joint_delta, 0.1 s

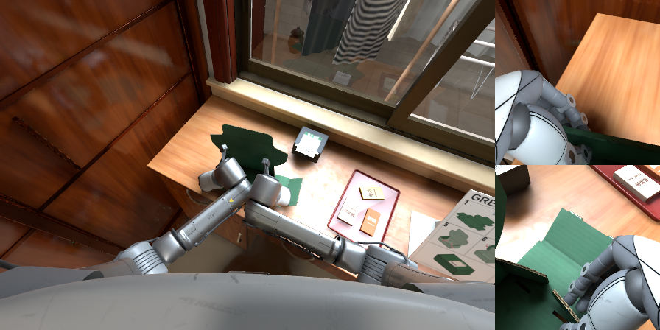R joints 15 16 -62 99 -2 -100 166, 473 -69 51, 36 35 -86, -2 -92 -38, 19, tips 15 26 134, 25 60 136, 6 62 136, -11 60 132. L joints 12 7 -43 85 -16 -96 160, 538 143 38, 48 -16 -86, 22 -93 29, 8, tips 17 -41 133, 26 -59 132, 7 -72 134, -11 -77 131. Torso joints 932. Base. Head 2 58. Camera 120 2 816, 53 2 -85, 4 -100 0

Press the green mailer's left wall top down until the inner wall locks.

R503495500494501500500495t500500500i500495499m500495500r500495500 L500498501489504508505492t505461479i495515493m499509497r500504499 B500500500
